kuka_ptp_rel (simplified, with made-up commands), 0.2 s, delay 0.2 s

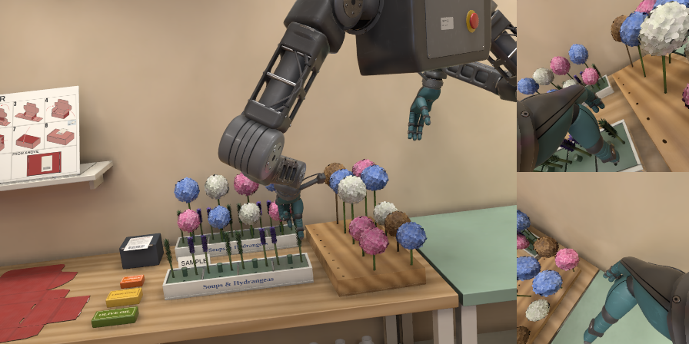R joints -37 20 39 136 49 -96 31, 250 -395 340, -25 49 -83, 77 -43 -48, 96, tips 15 -12 123, 21 106 124, 4 106 125, -13 107 122. L joints 7 44 -60 108 7 -38 38, 350 98 142, -1 -8 -100, -84 54 -3, 83, tips 15 2 125, 24 -96 125, 7 -96 125, -10 -41 66. Torso joints 764. Base. Camera -635 1067 617, 74 -64 -21, -67 -74 -11

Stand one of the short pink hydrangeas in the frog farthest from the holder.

L: PTP_REL {A1 0.27, A2 1.01, A3 0.31, A4 2.11, A5 0.85, A6 -1.36, A7 -0.09}
L: GRIP(82.9)
